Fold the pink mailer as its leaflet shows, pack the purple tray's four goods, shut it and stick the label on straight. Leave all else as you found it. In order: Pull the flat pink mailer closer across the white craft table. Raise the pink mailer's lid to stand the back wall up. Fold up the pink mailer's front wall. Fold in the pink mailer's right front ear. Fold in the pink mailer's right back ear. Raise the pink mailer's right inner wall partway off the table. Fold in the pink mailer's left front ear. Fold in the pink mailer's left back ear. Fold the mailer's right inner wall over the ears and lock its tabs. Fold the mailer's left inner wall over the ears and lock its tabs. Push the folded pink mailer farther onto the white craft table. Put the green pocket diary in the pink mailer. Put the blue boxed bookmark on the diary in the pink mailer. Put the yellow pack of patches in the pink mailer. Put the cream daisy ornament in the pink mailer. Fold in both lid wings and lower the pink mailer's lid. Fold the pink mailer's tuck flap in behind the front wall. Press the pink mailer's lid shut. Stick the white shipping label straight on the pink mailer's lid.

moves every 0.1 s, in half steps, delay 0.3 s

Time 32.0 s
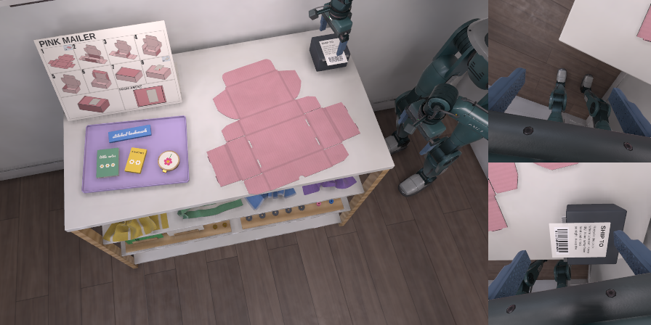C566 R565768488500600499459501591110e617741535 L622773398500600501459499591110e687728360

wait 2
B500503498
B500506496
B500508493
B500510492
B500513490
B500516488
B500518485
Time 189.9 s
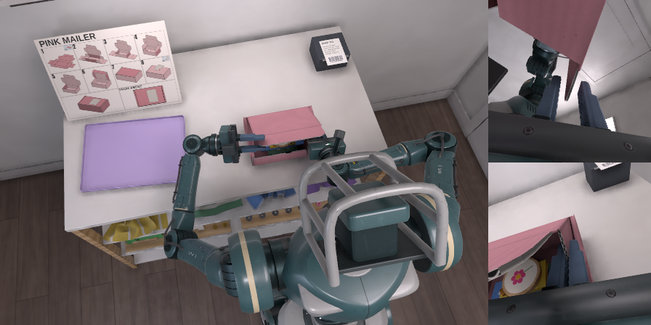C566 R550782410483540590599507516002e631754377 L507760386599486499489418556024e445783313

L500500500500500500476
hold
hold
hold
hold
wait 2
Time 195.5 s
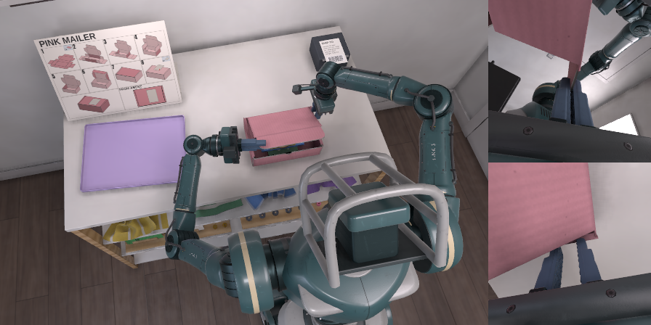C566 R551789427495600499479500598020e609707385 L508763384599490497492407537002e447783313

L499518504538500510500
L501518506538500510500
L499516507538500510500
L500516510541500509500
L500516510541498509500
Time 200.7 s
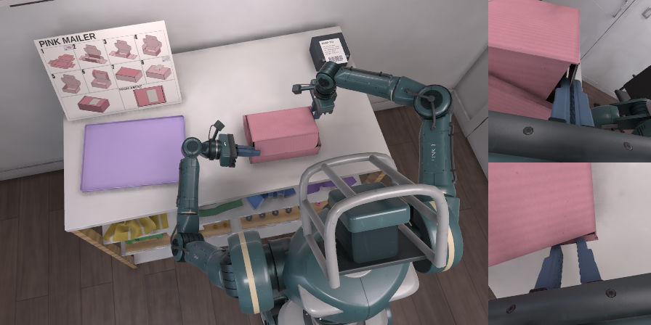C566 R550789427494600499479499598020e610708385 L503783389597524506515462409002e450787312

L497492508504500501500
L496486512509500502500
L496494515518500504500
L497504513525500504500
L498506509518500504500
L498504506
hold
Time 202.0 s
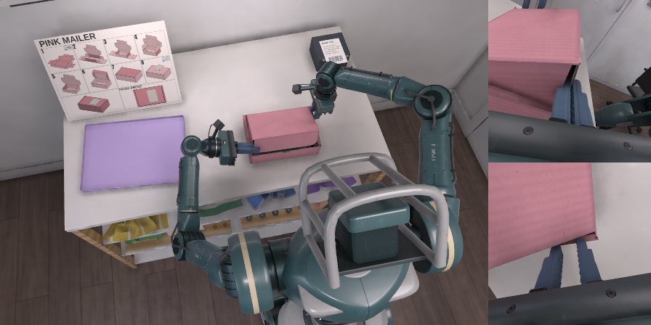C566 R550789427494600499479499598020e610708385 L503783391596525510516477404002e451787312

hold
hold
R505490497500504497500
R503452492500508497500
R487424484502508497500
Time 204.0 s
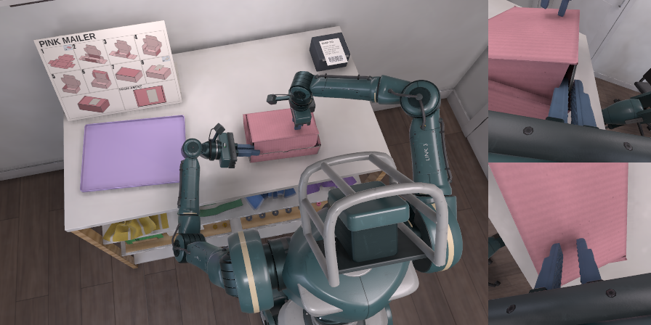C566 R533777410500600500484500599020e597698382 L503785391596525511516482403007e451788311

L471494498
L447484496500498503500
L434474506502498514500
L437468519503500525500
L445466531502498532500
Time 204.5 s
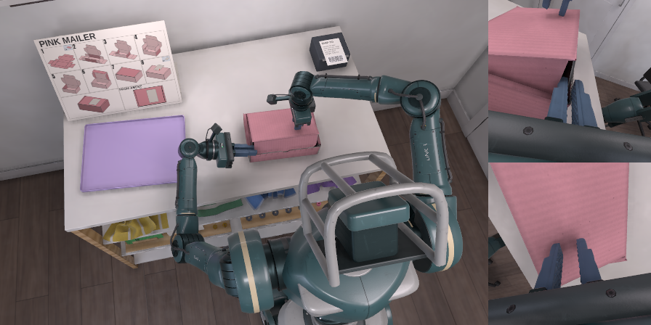C566 R533777410500600500484500599020e597698382 L497784391596526512517483403007e449786311

R500504500 L454468535503498535500
R501514498 L459466536503498538500
R502526494 L459466536505498539500
R502532494 L457466538505498539500
R502530494 L460468535503496535500
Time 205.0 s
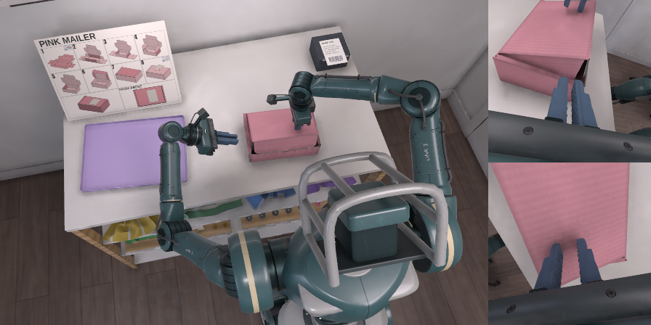C566 R533778410500600500484500599020e597699382 L483775398584552514522491403007e440773320

R501530496 L474478523503498522500
R502528497
R501528498
R501526498e494504501
R501526498
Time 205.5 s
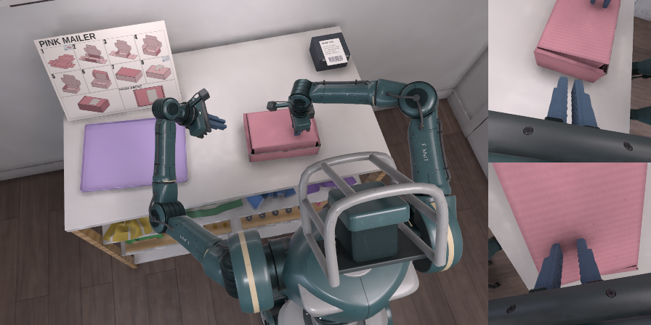C566 R533785408500600500484500599020e597702383 L475768405568571517524500403007e438763328

R501522498 L500500500
R501516498500500500500
hold
hold
hold
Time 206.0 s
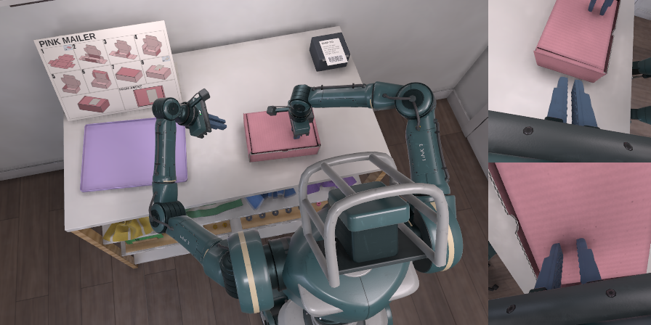C566 R533789408500600501484499599020e596703384 L475768405569571517524500403007e438763328

hold
hold
hold
L500502503
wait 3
R510472500498500499505 L529508525496506515493
R521436506501500498500 L558516549493512528500
R533426529513500503500e541452484 L575516557493514535500
R544448547523498506500e549456483 L564514551494512533500
R549472561531498506500e556474488 L539510531497508520500
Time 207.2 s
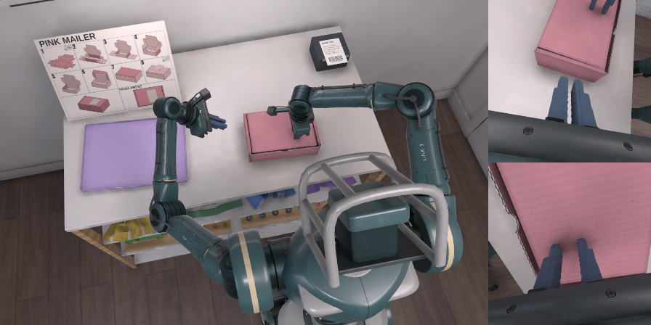C566 R534785408500600501484499599025e600700383 L479770409564576514521500402000e442760335

R550488565533498506500e559498496 L514504511
R549496564535498507500e562510498
R548496566535498507500e562518498
R550496565535498507500e561522497
R549496564535498507500e562530495
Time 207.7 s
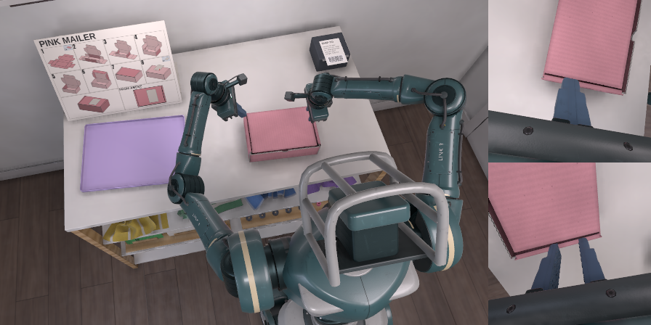C566 R547775422495597525484474595025e615695380 L491772417550587506513500401000e450754345

R549494564535498507500 L500500500
R549494564533498506500e555532492
R552494564535498507500e557540492
R552494564535498507500e551538490
R550492562535498507500
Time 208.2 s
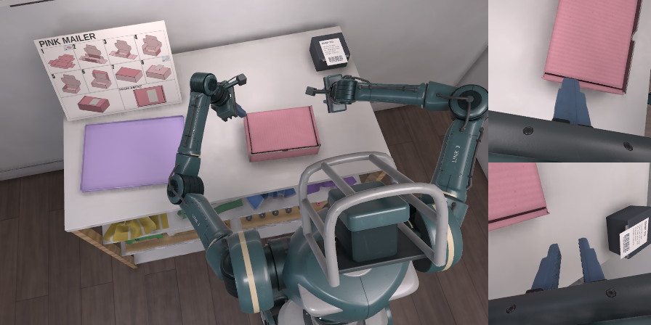C566 R561774439489583555485444581025e631702378 L491772417550586507514500401000e450754345

R549492561535498507500
R549490564535498507500
R545492559533498506500
R528494535522498505500
R511498511
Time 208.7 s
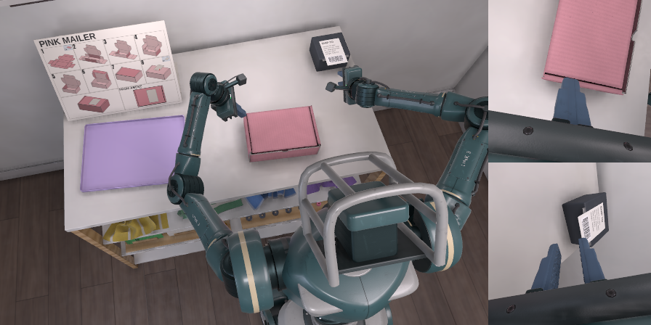C566 R575773456483561578488421559025e643712375 L491772417550586507514500401000e450754345

hold
hold
hold
hold
hold
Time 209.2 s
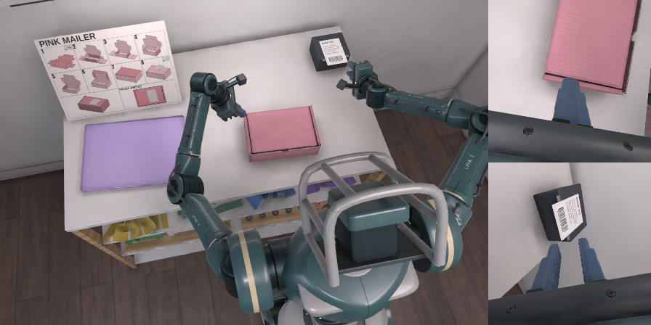C566 R580772462481550585489413549025e645716374 L491772417550586507513500401000e450754345

R498498499
hold
L501500498
hold
L500500500
R497512508509500502500
R491534521523502506500
R489550530534502509500
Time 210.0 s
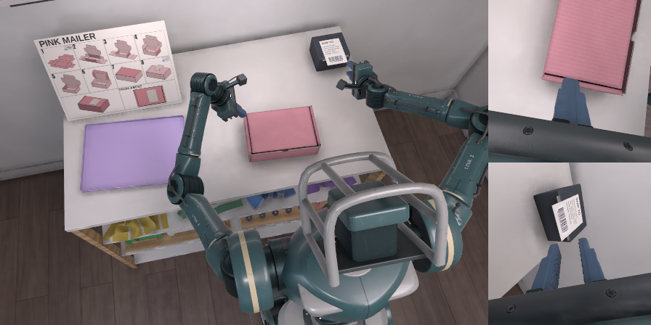C566 R580772462481550585489413549025e645716374 L491772417550586507513500401000e450754345

R488552531540502511500
R487548533538500510500
R486542537534500509500e456572514
R486532540526500505500
R489516540513500503500
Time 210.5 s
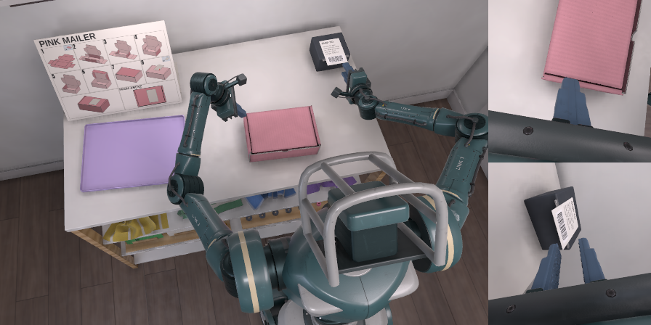C566 R578782468481526595495404526025e641736377 L491772417550587507514500401000e450754345

R492506539504500501500
R491500541
R492502529502500501500
R496500515
hold
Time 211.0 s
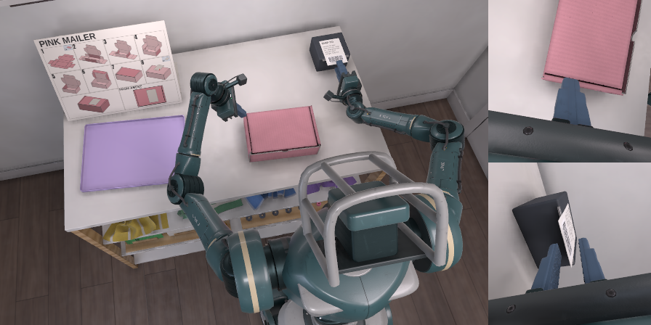C566 R575788479480511597497401511025e630744381 L491772417550586507513500401000e450754345

hold
hold
R502500501500500500475
hold
hold
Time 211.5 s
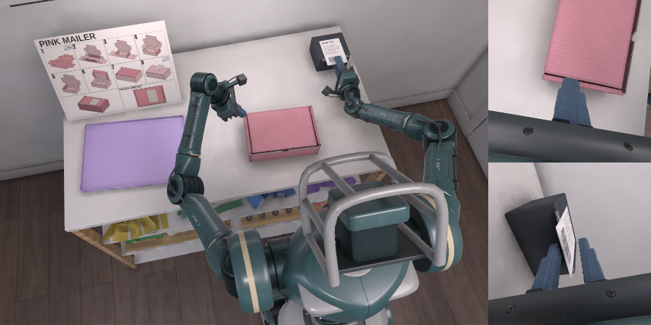C566 R574788482481510598498401510025e628745381 L491772417550586507513500401000e450754345

hold
hold
hold
R500500500
hold
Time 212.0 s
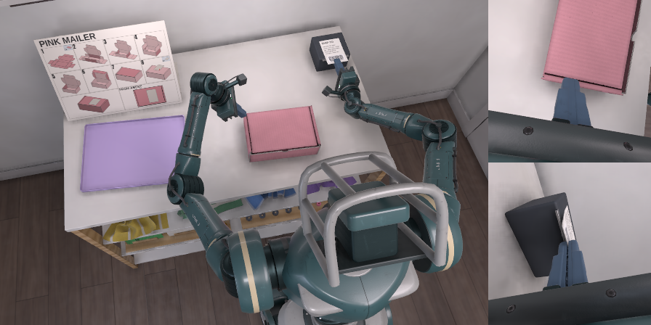C566 R575788482480510598498401510000e629745381 L491772417550586507513500401000e450754345

hold
R500486497501500498500
R501468493503500500500
R505448484504500501500
R507438472506500502500e536464493
R502440453506502502500
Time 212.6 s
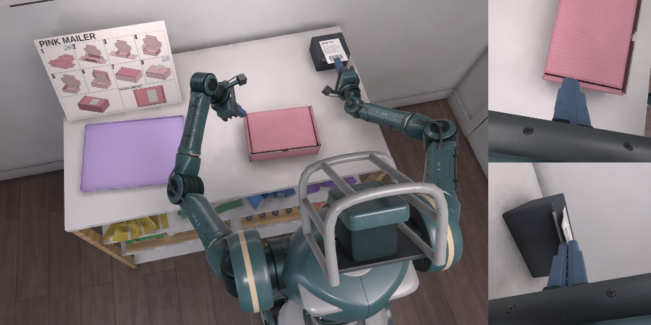C566 R574785482480509598498400509000e630743381 L491772417550586507513500401000e450754345

R494450434504502501500
R484468416503502500500
R479484404e524490489
R475492399500502500500
R475492399502502501500
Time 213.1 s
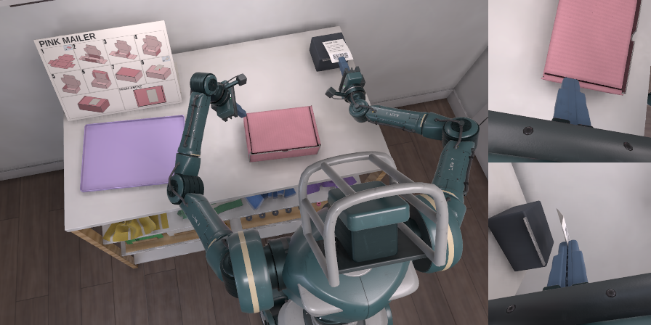C566 R573771467481505598499400505000e640736377 L491772417550586507513500401000e450754345

R475494399502504501500
R476494402e497510500
R474494398500502500500e488506506
R472496399499504502500
R464498403
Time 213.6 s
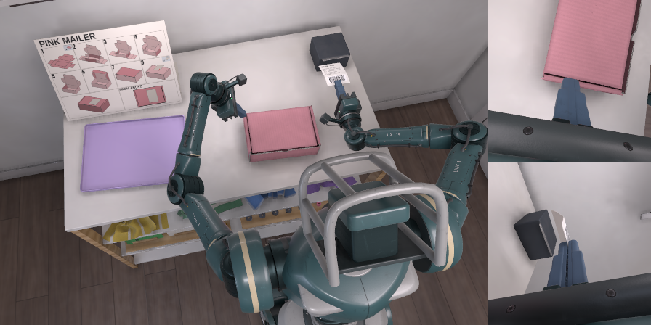C566 R566769440483505598499400505000e643737376 L491772417550586507513500401000e450754345

R455500409
R439504419500502500500e419532528
R425510433e397536528
R410516447e389542522
R404520460e387542511
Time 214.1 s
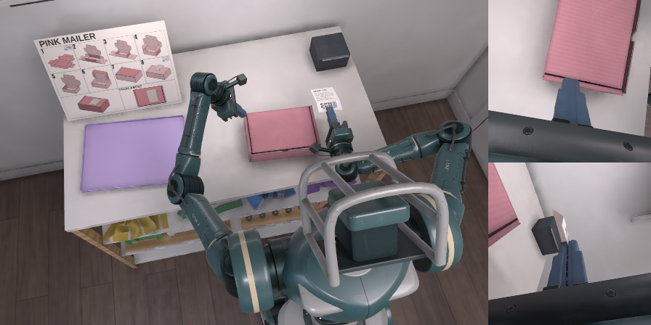C566 R555768415485506599499400506000e632743380 L491772417550587507513500401000e450754345

R404520467e389536502
R409516469e400530495
R442510480
hold
R500502500
